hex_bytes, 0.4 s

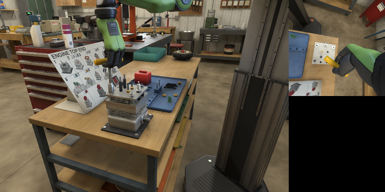R -121 146 618, -38 81 44, 53 58 -61, 14, tips 16 32 124, 21 62 125, 4 61 125, -13 60 122. Base. Camera 1240, 0 42 91, 100 1 0

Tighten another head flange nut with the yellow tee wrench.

7FC8077F77F88B88F6FF88087CB80C7F881D8027FD80F801800800800800800800
